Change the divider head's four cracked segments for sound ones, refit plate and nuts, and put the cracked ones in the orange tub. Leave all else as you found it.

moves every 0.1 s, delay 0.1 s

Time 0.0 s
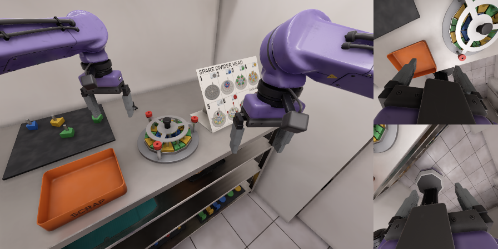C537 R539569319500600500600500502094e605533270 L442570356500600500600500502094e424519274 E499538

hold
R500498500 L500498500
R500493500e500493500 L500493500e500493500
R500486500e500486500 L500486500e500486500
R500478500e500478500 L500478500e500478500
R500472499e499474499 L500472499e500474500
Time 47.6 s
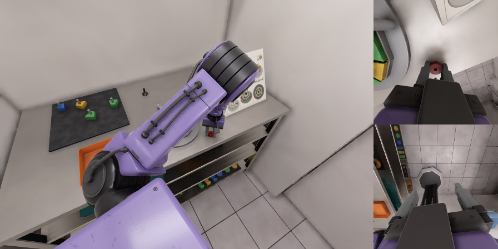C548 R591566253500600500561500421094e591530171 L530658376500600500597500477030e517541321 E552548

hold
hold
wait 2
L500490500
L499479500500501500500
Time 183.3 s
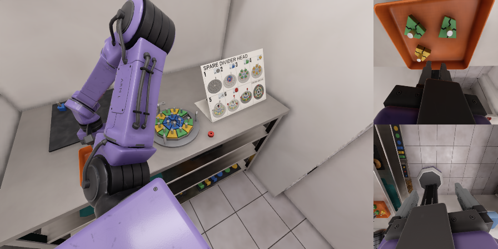C548 R591566253500600500561500421094e591530171 L423636338503596474599502517024e485528336 E552548

L556501544500511499500e533500484
L556501543501511499500e530502485
L557501543501511499500
L557501543501511499500
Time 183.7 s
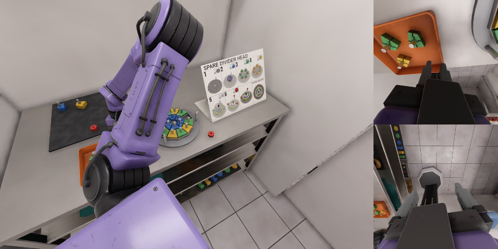C548 R591566253500600500561500421094e591530171 L442636352500596474600501504024e496528331 E552548

L556501544500511499500e520507493
L556501544500510499500e518510496
L556501544500510499500e515512499
L557502544501511499500e513513501
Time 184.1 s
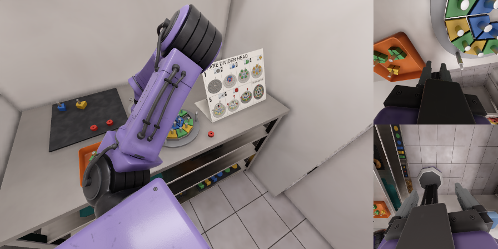C548 R591566253500600500561500421094e591530171 L460636366497596474600501492024e502532329 E552548

L556501544501511499500e511514504
L555501543501511499500e510515507
L553501541500510499500e508517509
L545501534500508499500
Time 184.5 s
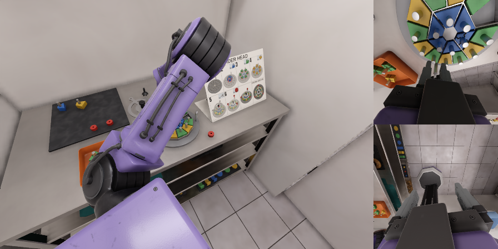C548 R591566253500600500561500421094e591530171 L476636379494596474598501481024e505535329 E552548

L534501526500506499500
L520501515
L509500507501502499500
hold
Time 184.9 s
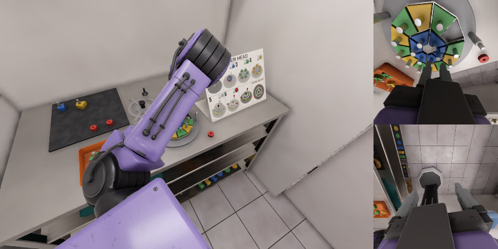C548 R591566253500600500561500421094e591530171 L489637389492596475596501473024e507540332 E552548

hold
hold
L500500500
L500504500
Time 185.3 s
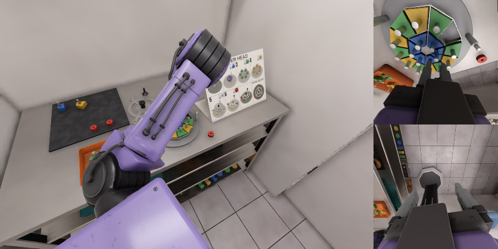C548 R591566253500600500561500421094e591530171 L490637389492597475596501472024e507540332 E552548

L500512500
L500520500
L500527500
L500525500
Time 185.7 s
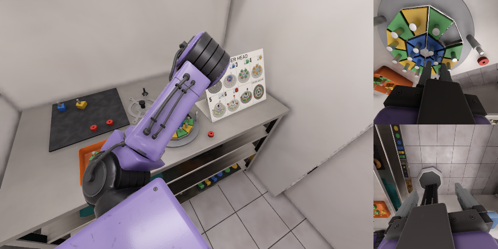C548 R591566253500600500561500421094e591530171 L490642389492597475596501472024e507542334 E552548

L500518500
L500509500
Le503505501
hold
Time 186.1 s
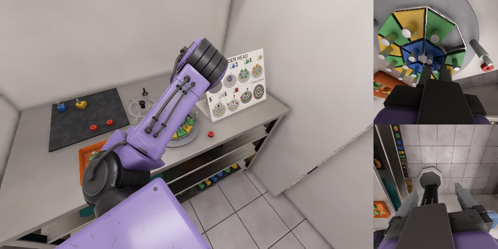C548 R591566253500600500561500421094e591530171 L490647389492597475596500472024e507545336 E552548

hold
L500500500500500500476
hold
hold
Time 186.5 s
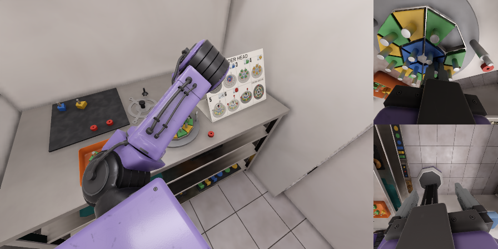C548 R591566253500600500561500421094e591530171 L490647389493597475596500472012e508545335 E552548

hold
L500497500
L500493500
L500487500
L499480500
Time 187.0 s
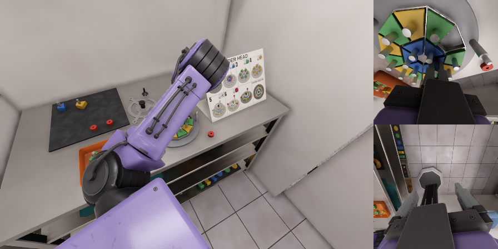C548 R591566253500600500561500421094e591530171 L490645389493597475596500472012e508544335 E552548

L499474500
L500468500
L500467500
L500470500
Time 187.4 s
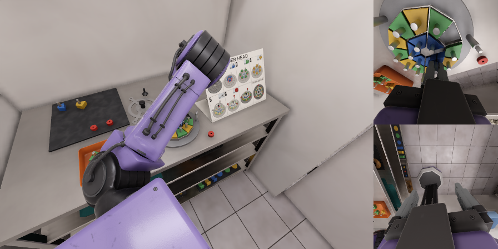C548 R591566253500600500561500421094e591530171 L490637389493597476596500472012e507540333 E552548

L500477500e499491493
hold
hold
L500499500
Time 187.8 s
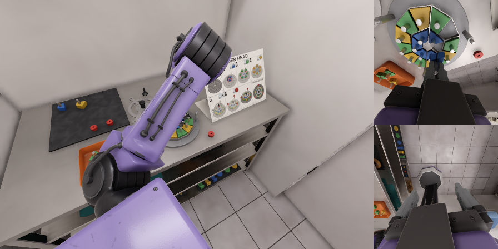C548 R591566253500600500561500421094e591530171 L490630389493597475596500472012e506536330 E552548

hold
hold
L497492497500499500500
L492485492500497500500
L479481481500491500500
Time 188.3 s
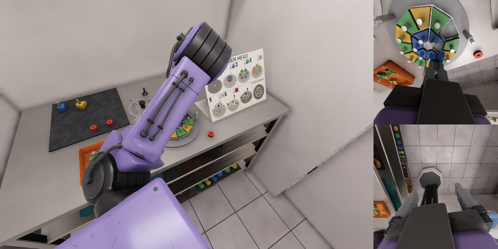C548 R591566253500600500561500421094e591530171 L489628388493597475596500473012e506535329 E552548

L466482469500486500500e494478483
L456487460500481500500e493479483
L451493456499479500500e492481485
L449498455499478500500e490484488
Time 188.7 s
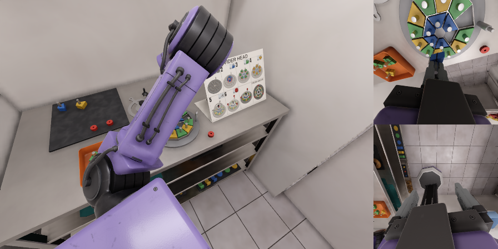C548 R591567253500600500561500421094e592530171 L476623377498597475600500492012e503528323 E552548

L449500455499478500500e489486492
L449500455499478500500e488488494
L449499455499478501500e487489497
L449500454499478501500e485491500
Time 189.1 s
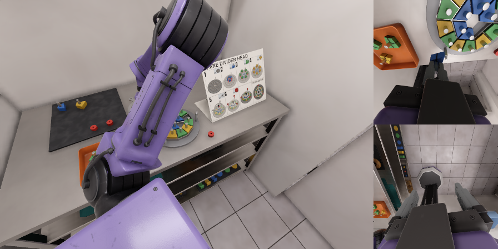C548 R591566253500600500561500421094e591530171 L461623364504597475599500514012e500524321 E552548

L449500454500478501500e483492503
L448502454500478500500e480494508
L449505455500478500500e476497513
L452516458499480501500e471502522
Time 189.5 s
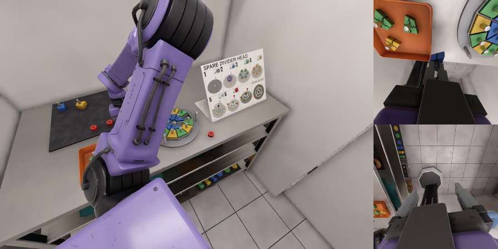C548 R591566253500600500561500421094e591530171 L442624348512597477591499542012e492521323 E552548

L457529463499482501500e465507530
L467545472499487501500e461514537
L477554481499491501500e459519538
L487554489500495501500e464521533
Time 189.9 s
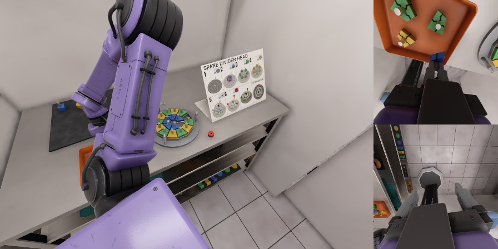C548 R591566253500600500561500421094e592530171 L430636337516596478582500557012e479524334 E552548

L494545494
L498531498
L499518499
L499509500
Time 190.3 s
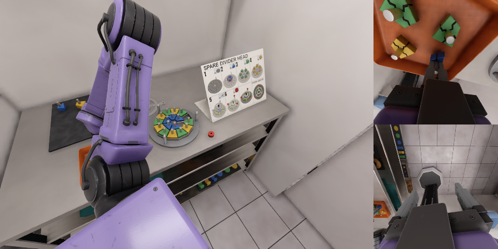C548 R591566253500600500561500421094e592530171 L428648336515597479581500559012e472529341 E552548

L500505500
hold
L500501500500500500513
hold
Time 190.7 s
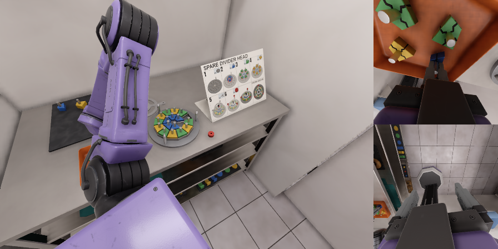C548 R591566253500600500561500421094e591530171 L428650336515597479581500559012e471530342 E552548

hold
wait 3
L500492500
L499484501
L493472508501500501500
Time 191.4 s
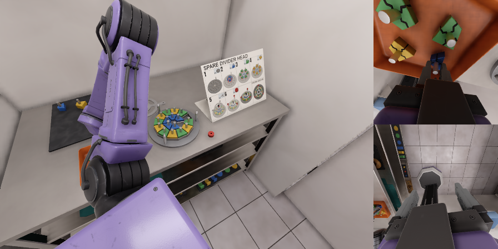C548 R591566253500600500561500421094e591530171 L428649336515597479581500559025e471530341 E552548

L485465517503500503500
L474466529506500505500
L465471539508500506500e499497498
L459478546509500506500e491502504
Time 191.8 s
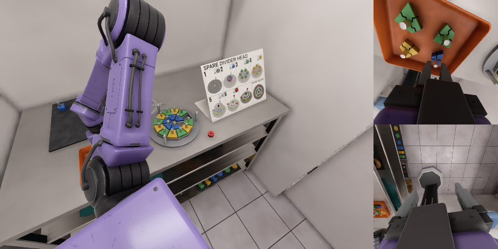C548 R591566253500600500561500421094e591530171 L423638342511598483581501559025e474526337 E552548

L457481549509500506500e487505507
L457483548509500507500
L460483545509500507500
L467486536508500506500
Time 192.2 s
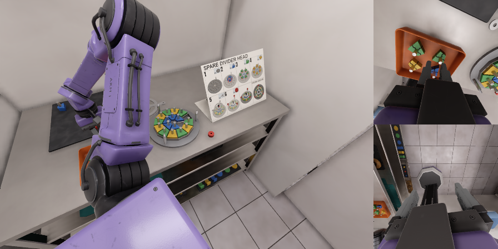C548 R591566253500600500561500421094e592530170 L409631358505600493581500559025e470527339 E552548

L476490527506500504500
L486495516
hold
hold
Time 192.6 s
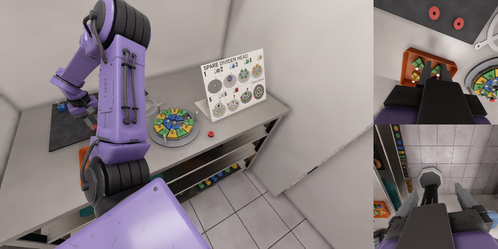C548 R591566253500600500561500421094e592530171 L401628367501600499581500559025e466528340 E552548

L500499500
hold
hold
B500500497
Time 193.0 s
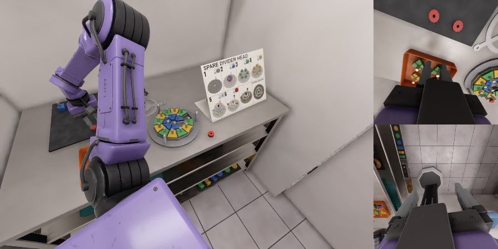C548 R591566253500600500561500421094e591530171 L401628367500600500581500559025e466528340 E552548

B500500489
B500500477
R501500499 L501500500 B500500464
L502499500 B500500453
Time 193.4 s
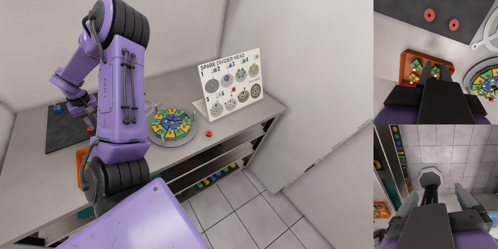C548 R591566253500600500561500421094e591530169 L401628367500600500581500559025e468528340 E552548

R501500498 B500500443
L502499500 B500500434
B500500427
L501500500 B500500422
